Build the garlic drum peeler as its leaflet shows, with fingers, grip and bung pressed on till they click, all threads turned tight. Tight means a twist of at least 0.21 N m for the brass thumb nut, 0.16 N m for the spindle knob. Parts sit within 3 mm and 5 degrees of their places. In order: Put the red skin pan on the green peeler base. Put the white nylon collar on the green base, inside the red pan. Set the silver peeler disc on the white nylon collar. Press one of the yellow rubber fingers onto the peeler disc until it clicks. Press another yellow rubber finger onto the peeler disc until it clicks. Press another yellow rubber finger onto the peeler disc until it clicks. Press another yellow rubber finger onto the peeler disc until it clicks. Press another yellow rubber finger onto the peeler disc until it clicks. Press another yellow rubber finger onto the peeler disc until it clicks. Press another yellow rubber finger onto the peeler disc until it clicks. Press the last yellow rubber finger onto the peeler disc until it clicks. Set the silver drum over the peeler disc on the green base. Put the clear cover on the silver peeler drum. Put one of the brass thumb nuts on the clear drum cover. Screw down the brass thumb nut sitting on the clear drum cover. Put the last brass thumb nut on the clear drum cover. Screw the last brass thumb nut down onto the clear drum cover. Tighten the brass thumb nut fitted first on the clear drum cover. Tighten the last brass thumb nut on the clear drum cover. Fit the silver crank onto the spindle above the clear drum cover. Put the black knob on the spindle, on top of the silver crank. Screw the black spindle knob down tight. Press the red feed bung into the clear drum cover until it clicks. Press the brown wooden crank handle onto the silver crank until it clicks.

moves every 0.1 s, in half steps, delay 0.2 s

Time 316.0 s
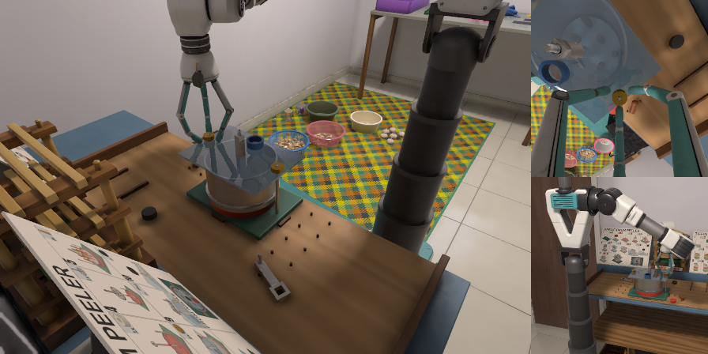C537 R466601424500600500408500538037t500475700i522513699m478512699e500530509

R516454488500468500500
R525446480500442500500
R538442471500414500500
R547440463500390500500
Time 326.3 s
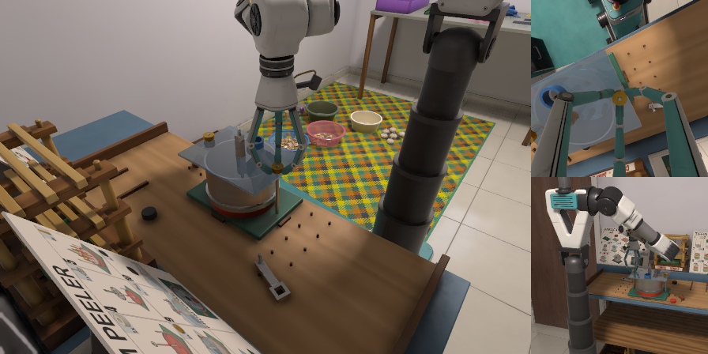C537 R507601389501600500491500400021t500484699i515508699m485509699e499544479

Rt500499499i501501499m498500499
Rt500496500i503503500m496502500
Rt500494501i505504500m495503500
Rt500495501i504503500m497502500
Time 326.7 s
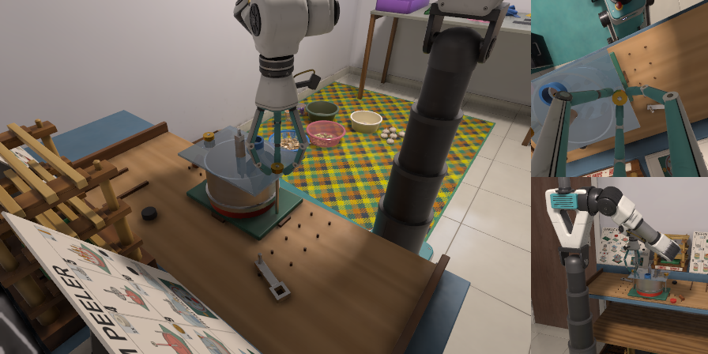C537 R507601389501600500494500400027t500481698i518509699m482510699e499544479

hold
R503498500
R503494500m499500500
R501484501e486484502
R500472503e474468504
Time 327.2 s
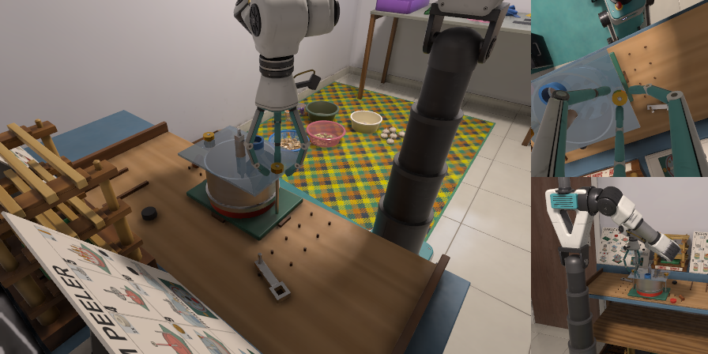C537 R507601389501600500494500400037t500475700i522513699m479513699e499544479

R489458512500502500500t500499500e464454514
R476446530500504500500e460440530
R456434550500508500500e450416555
R437426570500512500500e452400581
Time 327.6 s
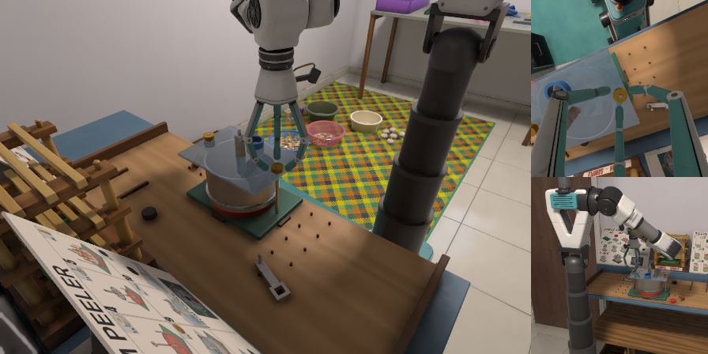C537 R507597390501600500494500400038t500475700i522513699m478513699e496540479

R423424585500514500500e460392596
R417426596500514500500i501500500
R414446596501516501500
R413476592501518501500
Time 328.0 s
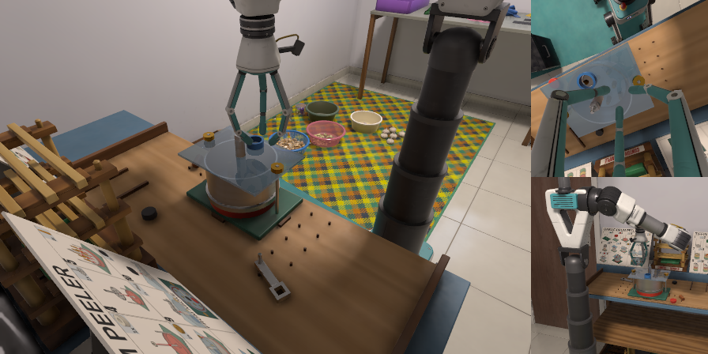C537 R497586399501600500488500401039t500474700i522513699m478513699e489527490

R411516580501524501500
R410554567500530500500
R412580555500534500500e516482545
R423590543501532501500
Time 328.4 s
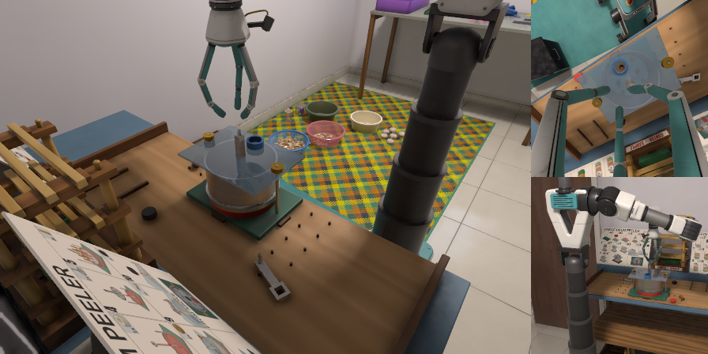C537 R482580415500600500478500402039t500474700i523513699m478513699e488512506

R442584531501526501500
R464570519500516503500
R482554510500510503500
R496536504
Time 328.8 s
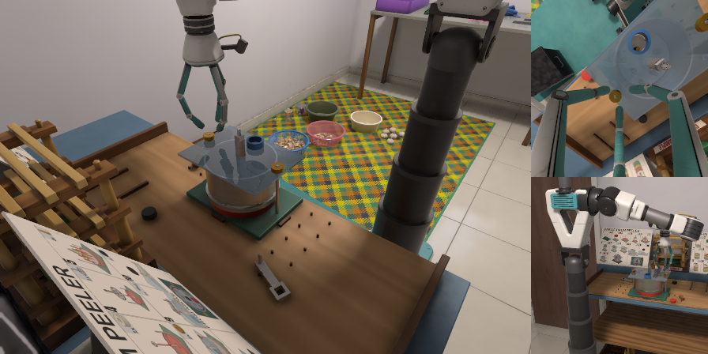C537 R469593423501600500461501408039t500474700i523513699m478513699e490512511

R501522501t500506500i495498500m504498500
Rt500511500i490495500m509495500
Rt500512500i490494500m510494500
R503502500t500502499i498499499m502499499
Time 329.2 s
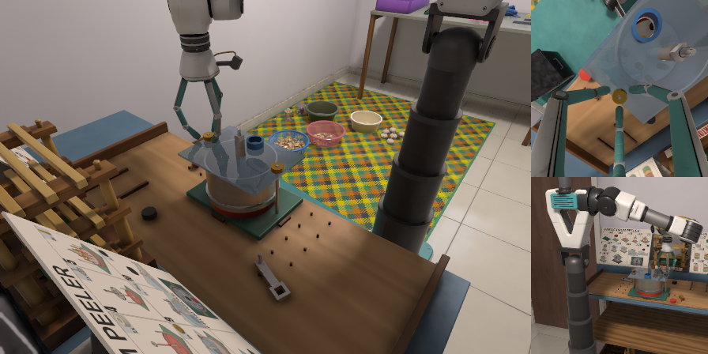C537 R466600424500600500457500410036t500476700i522512699m479512699e491514511

Rt500508497i491495496m509495496
Rt500515494i481489492m518489492
Rt500518493i477487490m523487490
Rm522487491
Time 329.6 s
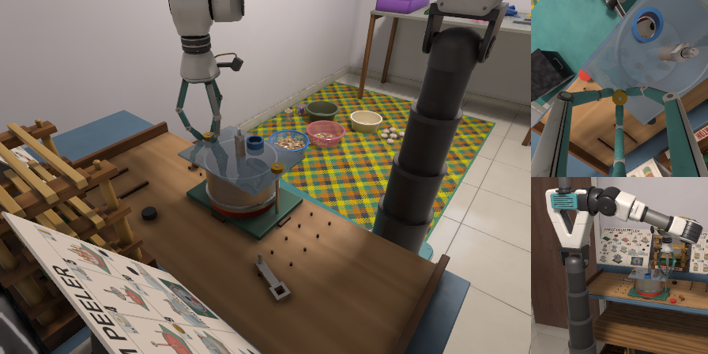C537 R466601424500600500457500410024t500482699i516509699m484509699e491514511

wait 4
R501500499500504500500t500526490i467481484m532480484
R501500499500512500500t500532486i460478478m539476478
R503500497500520500500i459477478
R504500499500526500500t500532486i459478478
R503500497500528500500m538475478
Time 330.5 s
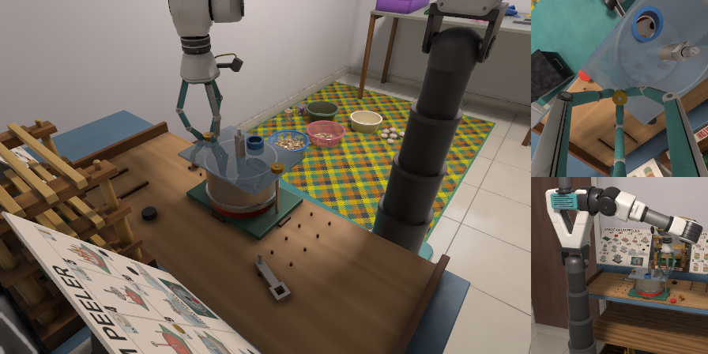C537 R466601424500600500456500410021t500484698i515508698m486509698e491515511

R503498497500528500500i457480477m537473478
R503498497500528500500
R504498496499528501500i455482477m534471479
R504500496499524501500
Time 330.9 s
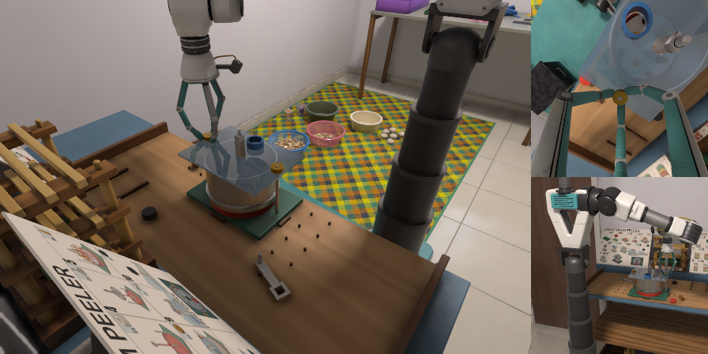C537 R466601424500600500443500418021t500484698i517506698m488511698e491515511

R504498496499520501500i454485477m532469479
R503498497500514500500
R501500499500512500500i455488478m533467478
R501500499500510500500
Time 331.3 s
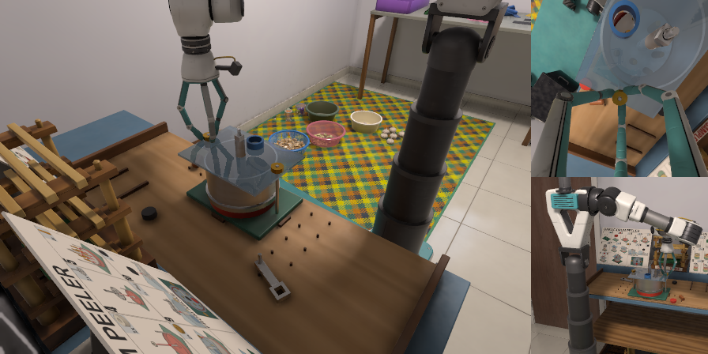C537 R466601424500600500433500426020t500484698i516504698m488512698e492516511

R501498499500510500500i455489478m532465478
R501498499500514500500i454490478m532464478
R501498499500518500500i454491478m531463477
R503500500500522500500
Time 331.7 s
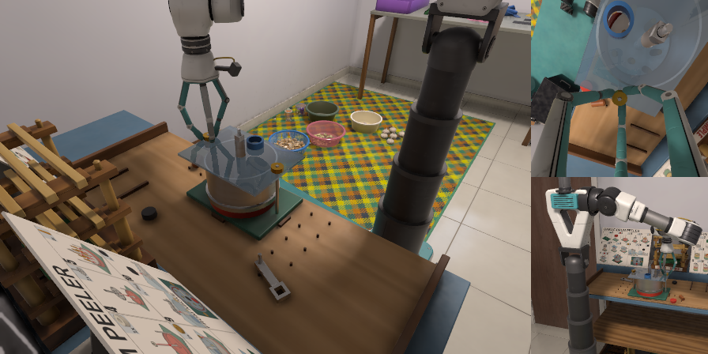C537 R466601424500600500429500430020t500484698i516504698m488513698e492516511

R503500500501518501500t501532486i454493478m531461477
R501500501501516501500t501532486i454494479m530460477
R503500500500494500500t501532487i454495479m529458477
hold
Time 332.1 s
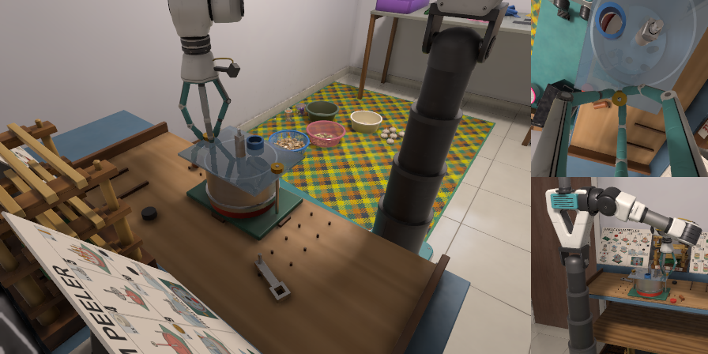C537 R467601424500600500422500437020t500484698i515503698m488513698e492516511

Rt501532486i454497479m529456476
hold
Rt501532486i454498479m529455476
R501500501500498500500t501516494i477495491m518477490
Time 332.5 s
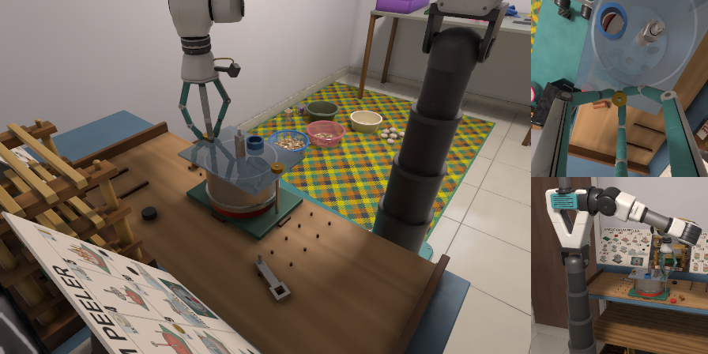C537 R467601424500600500424500435020t500484698i515504698m487513698e492516510

R501500501500492500500t500500501i500499500m501500500
R503500500500488500500t500499500i501500500m499500500
R503500500500492500500t500499500i500501500m498500500
Rt500499499i500502500m498500500
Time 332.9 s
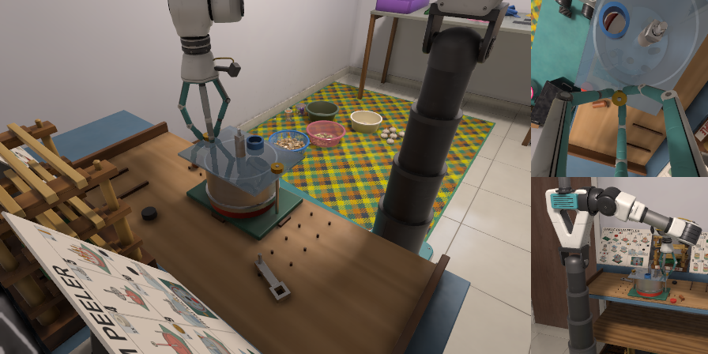C537 R467601424500600500426500432023t500482699i517504698m487514698e492516511

Rt500498500i501502500m498501500
Rt500497500i502503500m497501500
Rt500498500m498501500
Rt500498500i502503500m498500500
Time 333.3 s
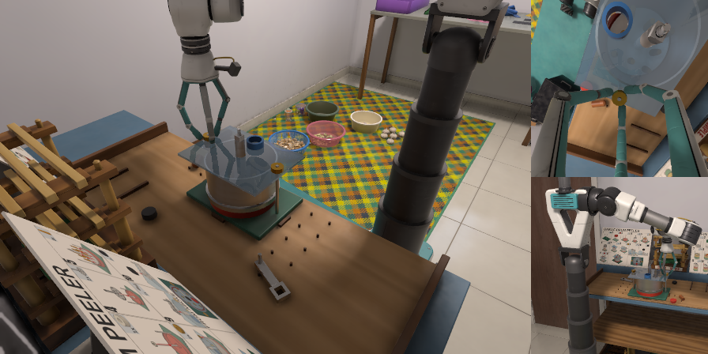C537 R467601424500600500428500430028t500480698i519506699m484515699e492516511

Rt500498501i502504501m497498501
Rt500497501i502504501m497498501
R503496500m497498501
R504490499i501502500
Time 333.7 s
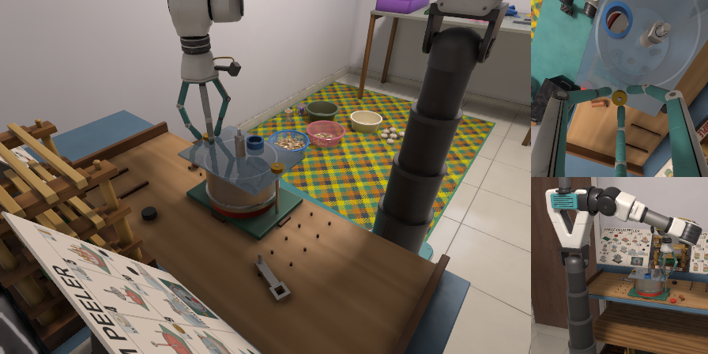C537 R466601424500600500428500430034t500477699i521510699m480514699e492516511

R504476496
R509466489t500497500i502502500m497501500
R517456468500496500500t500495500i503502500m496502499
R529450442500494500500i503502500
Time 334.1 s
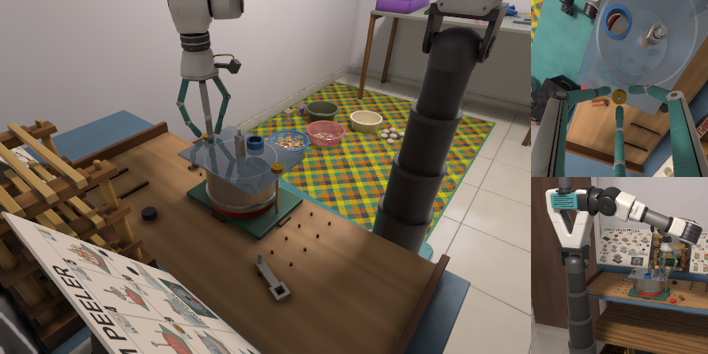C537 R467599423500600500428500430037t500475699i522513699m478513700e492515511

R542446409500490500500m498501500
R552444384500488500500
R559442369500486500500
R563442363500484500500e479534369
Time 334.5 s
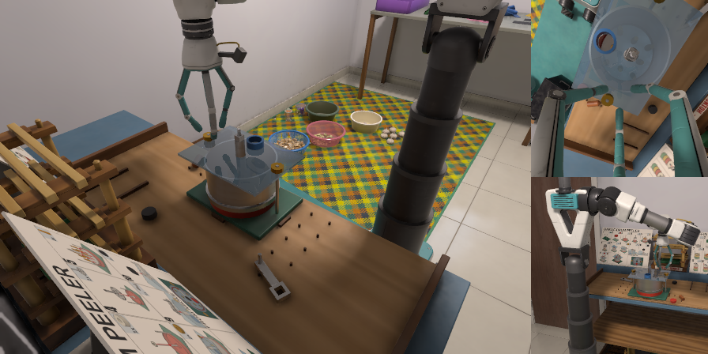C537 R471591414501600500431500428046t500471699i526515699m474515699e490518505

R564450362500484500500e475512367
R562464366500486500500e470486371
R561496373499488501500e484496380
R559530380499490501500e502514388
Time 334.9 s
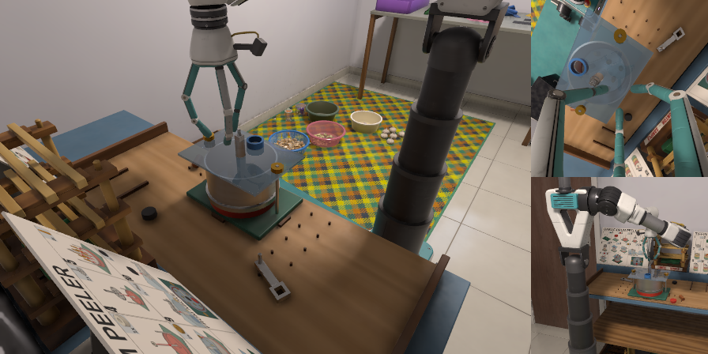C537 R481582391501600500437501422046t500470699i526515699m474515699e487526484

R558568388499490501500
R555594394499492501500
R552608397499492501500
R554616398499492501500
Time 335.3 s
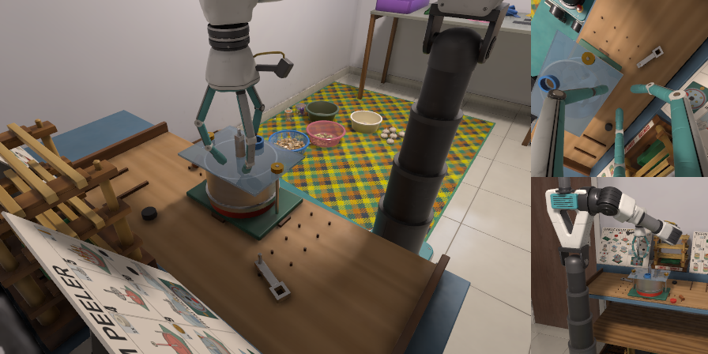C537 R490587371500600500442500419046t500470699i526515699m474515699e487528464

R554616398499492501500
R554616398499492501500
R552610402
R546602410499494501500
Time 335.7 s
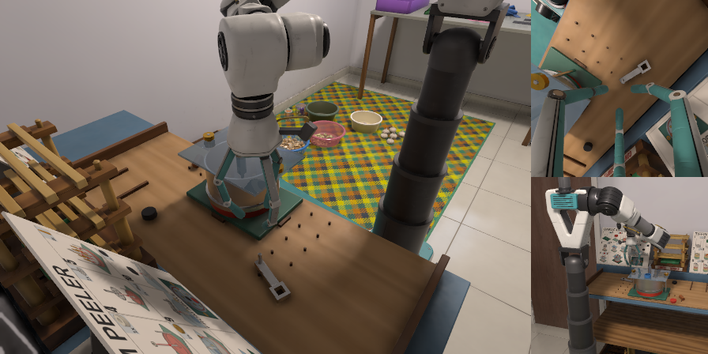C537 R498606354501600501446501416046t500470699i526515699m474515699e494536447

R539580430
R528558451497496503500
R516532473
hold
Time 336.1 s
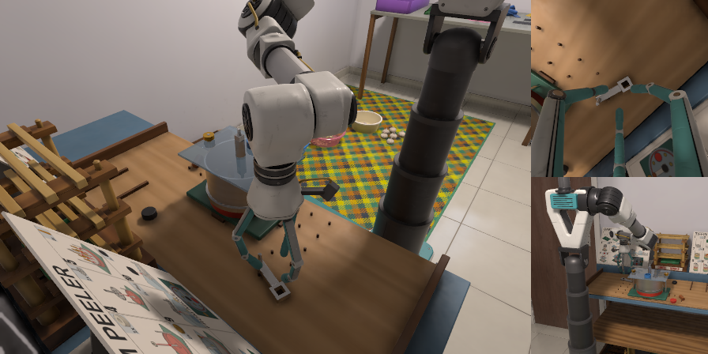C537 R505621340501600501448501414046t500470699i526515699m474515699e505541432

hold
hold
hold
R503508500
R504518499500498500500
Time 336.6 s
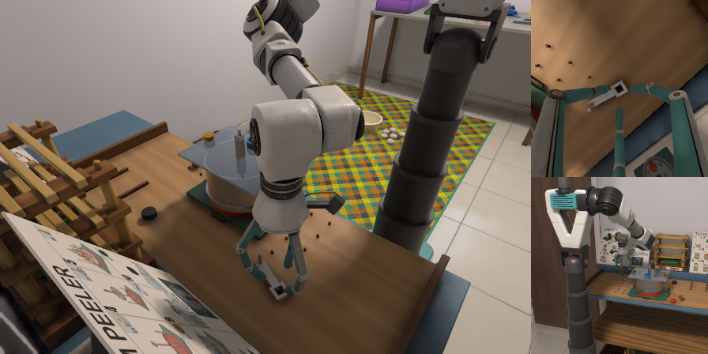C537 R506624338500600500449500414046t500470699i526515699m474515699e507543429

R504534499
R504544499
R504550502500498500500
R503548500
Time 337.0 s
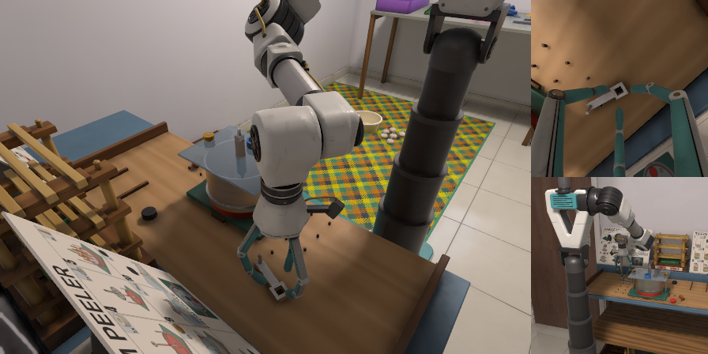C537 R507627338500600500450500414046t500470699i526515699m474515699e508543429

R503538500
R504524499t500502500i498499500m502499500
R503512500t500508500i493496500m507496500
Rt500511500i490494500m510494500
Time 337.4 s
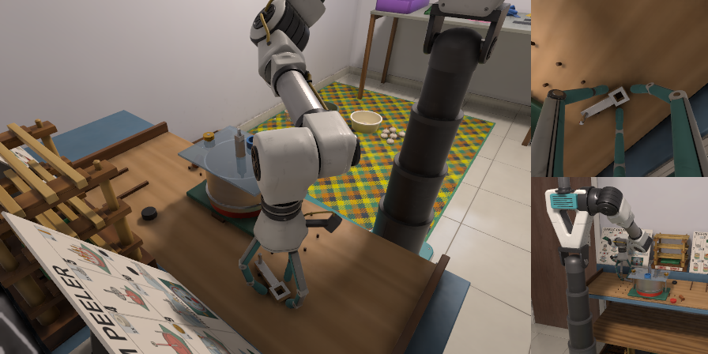C537 R507634338500600500450500413046t500471699i526515699m474515699e511545428

Rt500502500i499499500m501499500
R503502500t500504498i494497497m507496497
Rt500512496i486492495m516490494
R503502500t500518494i478488491m524486491
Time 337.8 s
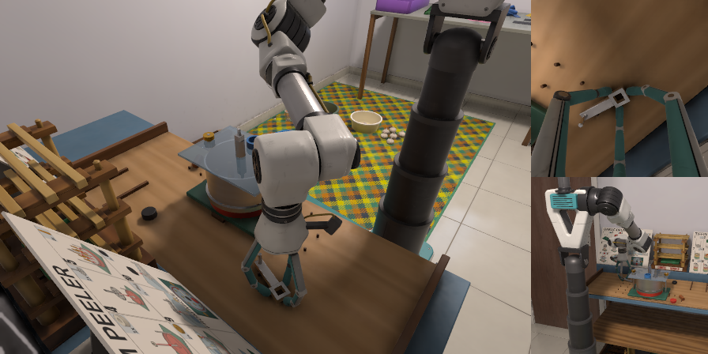C537 R507635338500600500450500413033t500477699i519511699m479512700e511545428

Ri481489493
Rt500511497i491495497m513488495
Ri498499500m510485495
Rt500511497i499499500m509483495
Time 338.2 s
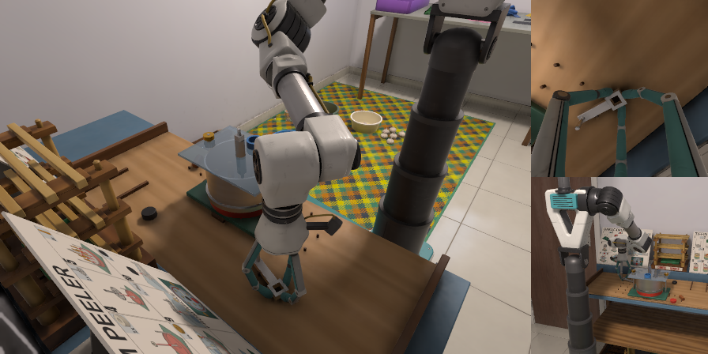C537 R507636338500600500450500413021t500480698i509505696m485514698e511545428

Rm509483495
Rt500512497i497499499m509482495
R503498500t500513496m509481494
R503492500i497498499m510480494
R501480501
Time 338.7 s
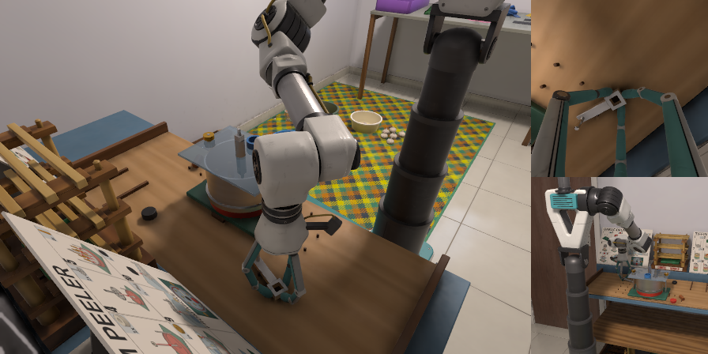C537 R507636338500600500450500413022t500479698i510506697m484513699e511545428

R498466504t500515496m511479493
R489448518500496500500t500516495m512479493
R478428536500492500500m513479492
R461410559500486500500t500517495i497498499m515478492
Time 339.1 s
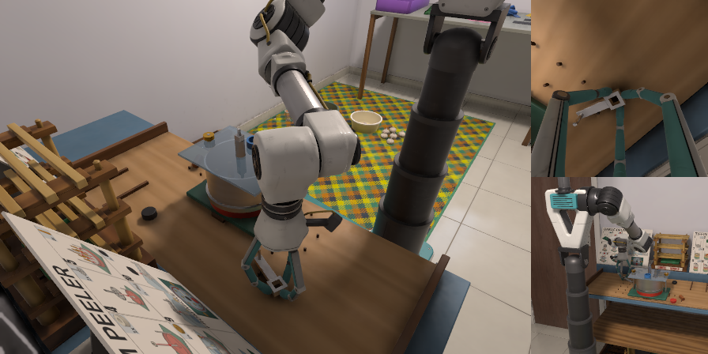C537 R506633338500600500450500413022t500478698i509505696m483511699e510545428

R449394578500482500500t500518494i495497498m517476490
R441386590501478499500i496497498
R437382597501476499500i497498499m516476491
R435380599501476499500
